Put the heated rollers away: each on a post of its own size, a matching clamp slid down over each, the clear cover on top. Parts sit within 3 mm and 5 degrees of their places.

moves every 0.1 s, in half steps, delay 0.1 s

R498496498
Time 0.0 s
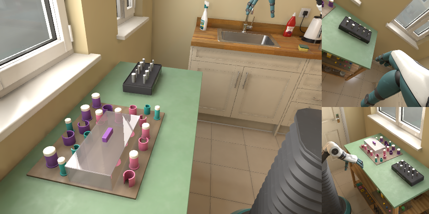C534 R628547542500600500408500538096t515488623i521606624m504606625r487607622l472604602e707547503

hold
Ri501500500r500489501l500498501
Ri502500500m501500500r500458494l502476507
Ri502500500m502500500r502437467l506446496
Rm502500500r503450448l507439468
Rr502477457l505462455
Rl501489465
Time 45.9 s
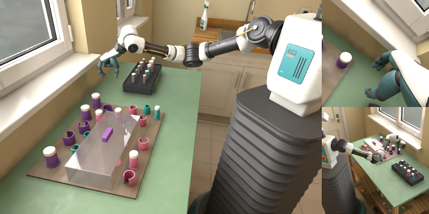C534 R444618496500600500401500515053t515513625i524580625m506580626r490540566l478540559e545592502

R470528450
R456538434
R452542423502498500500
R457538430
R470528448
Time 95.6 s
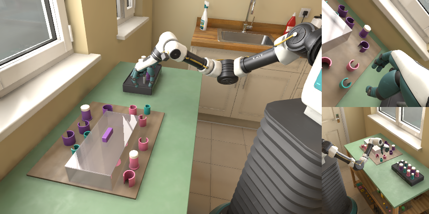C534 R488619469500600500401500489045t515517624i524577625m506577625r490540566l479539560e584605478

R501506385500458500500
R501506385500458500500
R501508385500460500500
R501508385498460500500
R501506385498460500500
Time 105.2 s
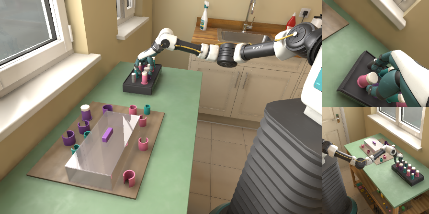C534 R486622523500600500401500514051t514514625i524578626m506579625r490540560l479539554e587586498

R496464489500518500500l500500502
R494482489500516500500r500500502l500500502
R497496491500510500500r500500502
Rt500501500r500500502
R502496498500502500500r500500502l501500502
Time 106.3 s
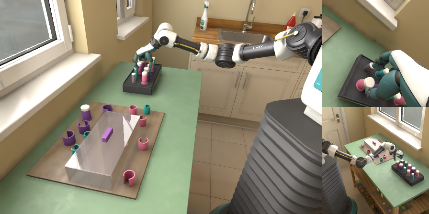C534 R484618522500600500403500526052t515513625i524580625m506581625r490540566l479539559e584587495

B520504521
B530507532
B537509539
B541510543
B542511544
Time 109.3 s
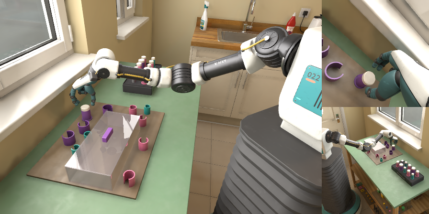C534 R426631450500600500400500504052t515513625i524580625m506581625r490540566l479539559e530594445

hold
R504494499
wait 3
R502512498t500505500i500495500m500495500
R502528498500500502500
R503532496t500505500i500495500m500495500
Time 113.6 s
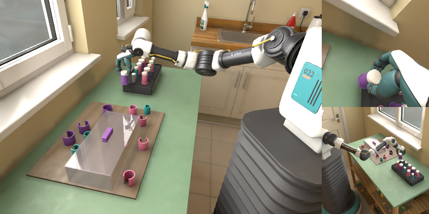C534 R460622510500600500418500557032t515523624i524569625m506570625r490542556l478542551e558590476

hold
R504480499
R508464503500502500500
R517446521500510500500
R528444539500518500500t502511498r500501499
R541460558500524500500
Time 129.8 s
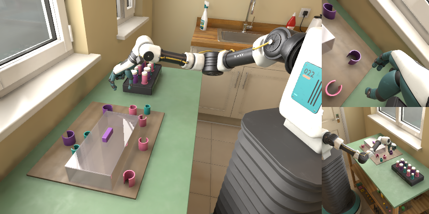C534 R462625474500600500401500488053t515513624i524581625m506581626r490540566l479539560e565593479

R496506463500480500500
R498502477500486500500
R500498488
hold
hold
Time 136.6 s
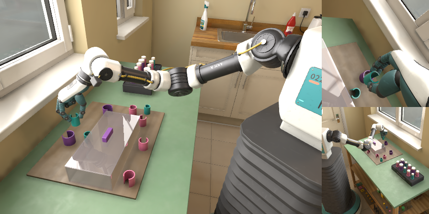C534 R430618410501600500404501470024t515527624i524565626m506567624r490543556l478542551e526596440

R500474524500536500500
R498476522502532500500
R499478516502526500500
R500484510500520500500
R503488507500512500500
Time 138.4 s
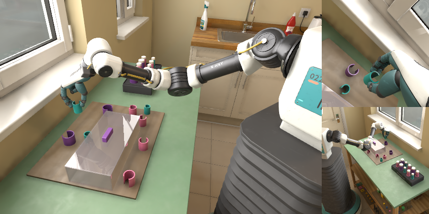C534 R431612425501600500400501506024t515527624i524565626m506567624r490543556l478542551e527595444

B489485445
B486483436
Ri499493498m501496499 B485482430
B485481428
B485481429
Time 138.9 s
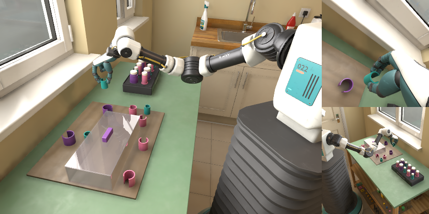C534 R449612481501600500404501529025t514526625i523564625m507567625r490543556l478542551e547595475

B486483435
B488485444
B491488455
B494492470
B497496484
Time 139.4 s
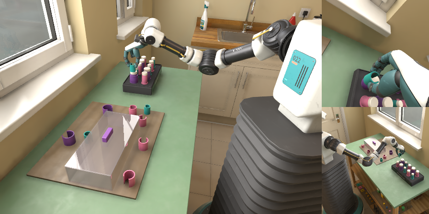C534 R473612520500600499412500547025t514526625i523564625m507567625r490543556l478542551e567595496

Rt502512497
hold
hold
hold
hold
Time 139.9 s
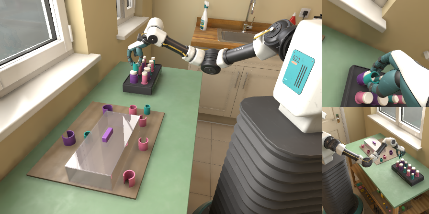C534 R474612521501600500412501548024t514526624i523565625m507567625r490543556l478542551e568595496

hold
hold
hold
R501496508500504500500
R500494522500510500500
R499494544500518500500
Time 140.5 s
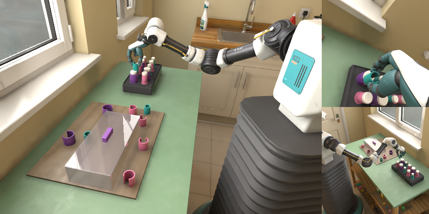C534 R474612522501600500413501549024t514526624i523565625m507567625r490543556l478542551e568595496

R498494562502524502500
R497496566502526502500
R498498560502524500500t503511497
R499502542502516500500
R500506524502510500500
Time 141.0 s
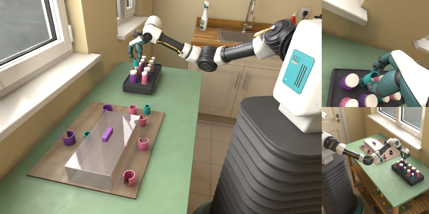C534 R472612538500600500424501565024t515526624i523565625m507567625r490543556l478542551e562591495

R502508511498506502500
R504510503495502503500
R504514499497500504500
R505518497
R503524496
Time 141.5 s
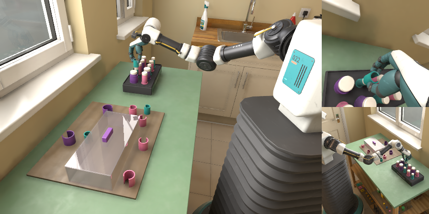C534 R472617540499600498426501568024t516526624i523565625m507566625r490543556l478542551e563591495

R502530498
R502536498
R504538499
R505538497
R502534498
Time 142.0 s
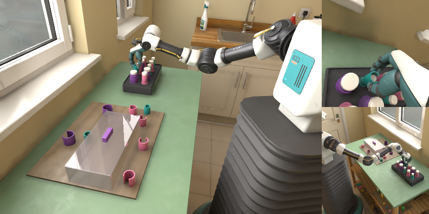C534 R472626540499600498426501568024t516526624i523565625m507566625r490543556l478542551e565595494

R502528498t500512497
R503518496
R503506496
hold
hold
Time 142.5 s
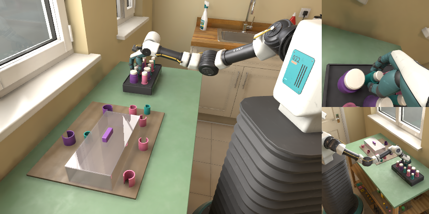C534 R472632540499600498426500568024t514526624i523564625m507567625r490543556l478542551e565596493

hold
hold
hold
R504494501
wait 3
R502496498500498500500t501506499i500496499m500498500
R502494498500496500500t499500500i500499500m500499500
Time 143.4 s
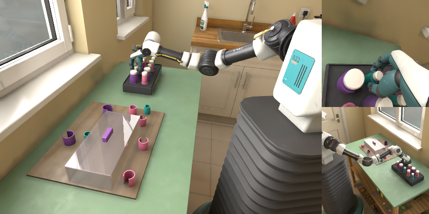C534 R472632540499600498426501567025t514526624i524565625m507567625r490543556l478542551e565596493

R502492498500498500500t500498500i500502500m500502500
R503488496500502500500t500496500i499504500m500504500
R505478497t501490500i500513500m500511500r500499502l500499501
R503462496t501485500i500518500m500515500r500500504l500500503
R500438490502498500500r500499504l500499503
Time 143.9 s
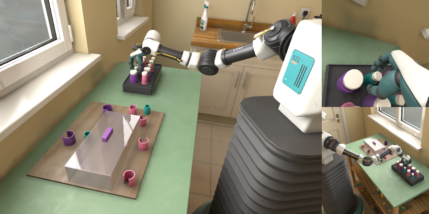C534 R472628540499600498426501567047t515516625i523577626m507578625r490542558l478541552e565595494

R496424475502492500500t500494500r500497504l501497504
R488436449500480500500i500502500r500497504l501498505
R480462426500470500500r500498504l500500503
R475490409500464500500r500500502l500501503
R472506400500460500500r500500502
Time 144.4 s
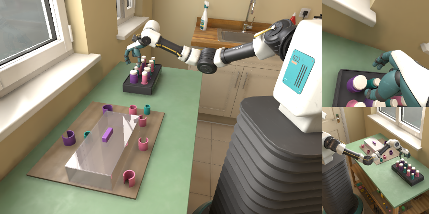C534 R467617524499600499413500549060t515510625i523584626m507584625r490540564l478540559e563595492

R470516398500460500500
R470516400500460500500r500500502l501499501
R472516400500460500500
R472516400500460500500r500501501
R472516400500460500500
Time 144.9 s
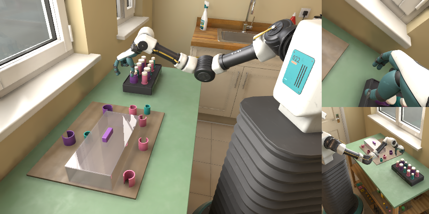C534 R460622501500600499402500519060t515510625i523584626m507584625r490540566l479539560e558600480

R472516400500460500500
R472518400500460500500
R470520398500458500500
R470524398500458502500
R472528400500460502500
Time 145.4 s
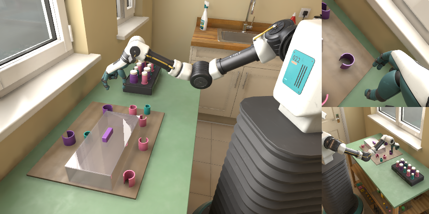C534 R452627475501600499402500483060t515510625i523584626m507584625r490540566l479539560e550600466

R476534411502466502500
R482536428502472502500
R489532454500482500500
R496524477500490500500
R499512492
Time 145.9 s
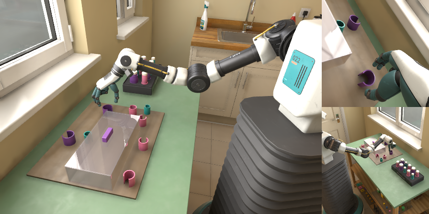C534 R447636460501600500408500462060t515510625i523584626m507584625r490540566l479539560e546598456

hold
hold
hold
R502508498t500505500i500496500m499495500
R502520498
R504526499i500496500m500495500
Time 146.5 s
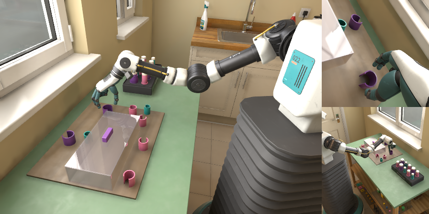C534 R447639460500600500408500462055t515512625i523582626m506581625r490540566l479539560e546599456

R502520498t500504500i500495500m500495500
R502510498t500504500i500495500m500495500
Rt500504500i500495500m500495500
Rt500504500i500494500m500495500
Rt500499500i500494500m500499500
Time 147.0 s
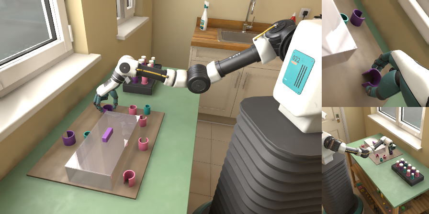C534 R447643460500600500408500462043t515517625i523575626m506574625r490540566l479539560e547599456

Ri500497500m500501500
Rt500506499m500498499r500500499l500500499
Rt501512498i500498499m500495499r500500497l500500498
R504494499t501515498i500496499m500494499l501500497
R504484499t501508499i500496499m500496499r500500497
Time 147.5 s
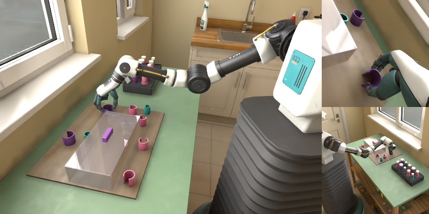C534 R447643460500600500408500462040t515518624i524573626m506573625r490540564l479539559e547599456

R506468503r500500497l501501497
R510444514r500500497
R517426529t500508499r500500497l500500498
R530420550500498500500r500500497l500500498
R540426565t500510499i499495499m500495499l500500498
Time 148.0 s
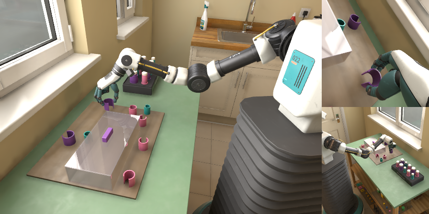C534 R449631464500600500408500462040t515518624i524573625m506573625r490540560l479539555e548599462

R545438581500496500500t501511498i499494499r500501497l500501498
R548448587l500501498
R552458592500496500500
R552464592m500494498r499501499l500501499
R553468594498496498500
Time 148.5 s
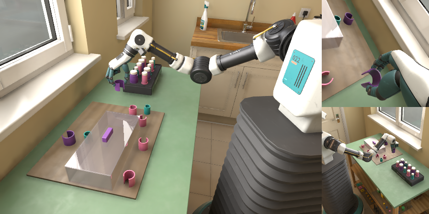C534 R461618486499600500409500459040t515518624i524573625m506573625r491541557l479541552e556596483

R553472594
R553472594500498500500r500502499
R553474594500498500500
R555474596500496500500
R553478594
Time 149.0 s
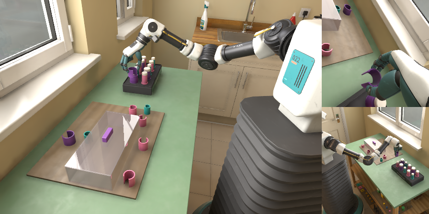C534 R474612510500600500410500457040t515518624i524573625m506573625r490543556l478541551e569586503

R553480594500498500500
R552486592500498500500
R547496583500496500500
R539506567
R528514541
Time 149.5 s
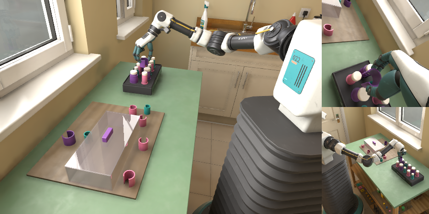C534 R486610533500600500411500454040t515518624i524573625m506573625r490543556l478541551e578576513

R515516519
hold
R502502498
R503498496
hold
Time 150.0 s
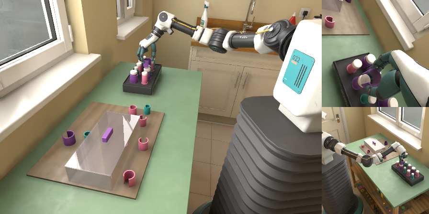C534 R488613538500600500411500454040t515518624i524573625m506573625r490543556l478541551e578575514

hold
R503502496502500502500
R503510496
R503516496
R503518496
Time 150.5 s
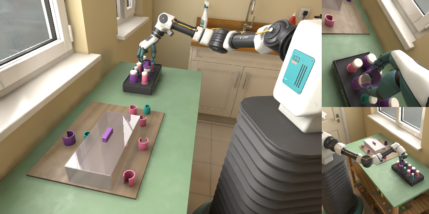C534 R488616538499600500411499454040t515518624i524573625m506573625r490543556l478541551e579576514

R503524496
R502530498502500500500
R502536498
R503538496
R503538496
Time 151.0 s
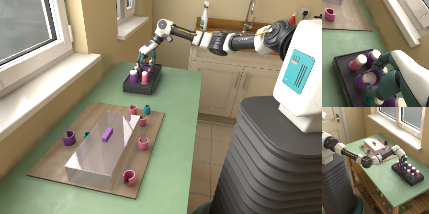C534 R488626538499600501411500454040t515518624i524573625m506573625r490543556l478541551e579580513

R505536497
R505526497
R503516496
R502506498
hold
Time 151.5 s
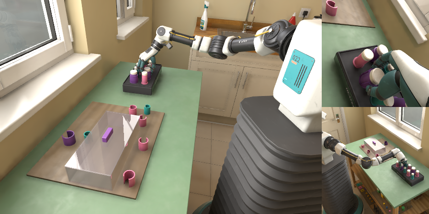C534 R488631538499600501411500454040t515518624i524573625m506573625r490543556l478541551e578582511

hold
Rt499511499
hold
Rt500506499i499497499m500497499
R505494497500496500500t501500500i500501500m500499500
Rt501498500i500502500m500502500
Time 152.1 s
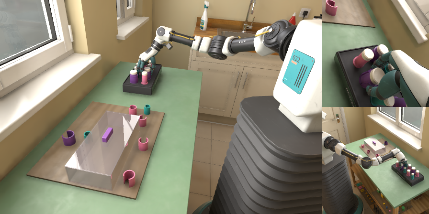C534 R488631538499600501411500454040t515518624i524573625m506573625r490543556l478541551e578582511

R503492496500500500500t500496500i500504500m500504500
R503484496500504500500t500494500i500507500m500507500r500499502l500499502
R502472498t500496500m500506500r500496503l500499504
R503454494t500499500i500503500r500499505l500499503
R504434487500498500500r500499503l501499505
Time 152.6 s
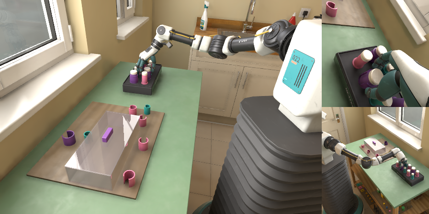C534 R488628538499600501411500454054t515512624i524581625m506580625r490541558l478540554e579581512

R506430466500492500500r500501505l501499504
R508444440500486500500l501499504
R508470414500480500500l500500502
R509496396498476500500r500500502
R510514390498474500500
